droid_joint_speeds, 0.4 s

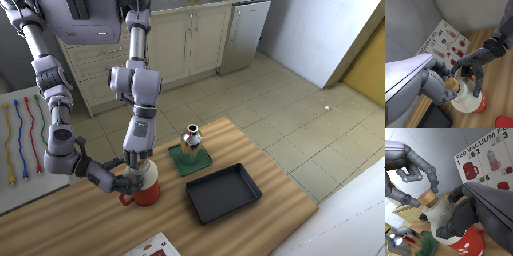R joints 53 -20 41 54 -58 5, 671 163 183, -29 88 -37, 95 31 0, 76, tips 16 1 124, 24 87 125, 5 96 125, -11 41 61, -27 38 56. L joints 50 -7 84 6 -99 -12, 665 178 254, -1 -3 -100, -94 34 0, 30, tips 14 -24 124, 22 -69 125, 5 -69 124, -12 -43 56, -28 -40 51. Torso joints 381. Base. Camera 1031 241 776, -65 18 -74, 19 98 7

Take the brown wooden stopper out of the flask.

[-0.01, 0.00, 0.01, 0.00, 0.00, 0.00, 0.37, 0.000, 0.000, 0.000, 0.000, 0.000, 0.000, 0.000, 0.000, 0.000, 0.000, 0.000, 0.000, 0.000, 0.000, 0.000, 0.09, 0.00, 0.00, 0.00, -0.10, 0.02, 0.84, 0.001, 0.010, 0.008, 0.000, -0.005, 0.003, 0.000, -0.005, 0.003, 0.000, 0.000, 0.000, 0.000, 0.000, 0.000, 0.000, 0.000, 0.000, 0.000]
